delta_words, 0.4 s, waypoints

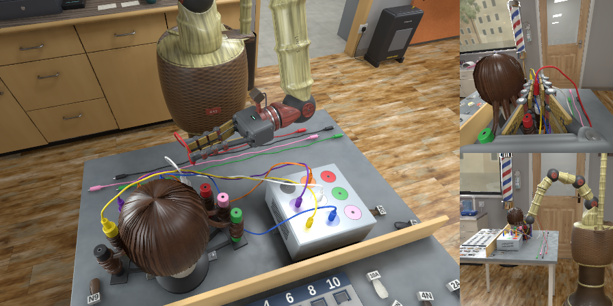R -87 445 415, -89 9 -44, -44 5 90, 12. Base. Camera 674, -2 74 68, 100 2 0

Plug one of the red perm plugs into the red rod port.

R right 26 down 38 near 23 tipaway 1 ccw 5 tipleft 4 close 12 B500500500
